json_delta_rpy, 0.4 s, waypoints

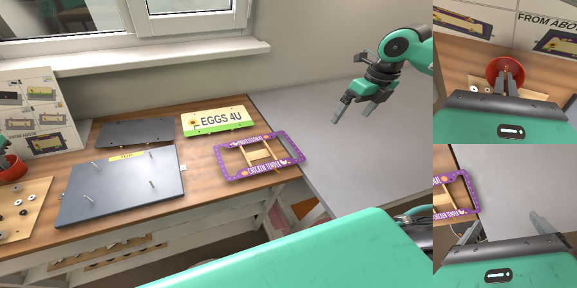R 429 -550 175, 0 0 -100, 0 -100 0, 110. L 638 559 53, 1 15 -99, 0 -99 -15, 6. Base. Head -16 48. Camera 130 -22 527, 64 -19 -75, -28 -96 0

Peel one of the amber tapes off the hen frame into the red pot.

{"right": {"position": {"x": -0.1, "y": 0.0, "z": -0.2}, "rotation": {"roll": 0.0, "pitch": -0.1, "yaw": 0.0}}, "left": {"position": {"x": -1.4, "y": -0.4, "z": -15.7}, "rotation": {"roll": -0.1, "pitch": -0.1, "yaw": -0.1}, "grip": 0.00}, "head": {"pan": -0.1, "tilt": 0.0}}
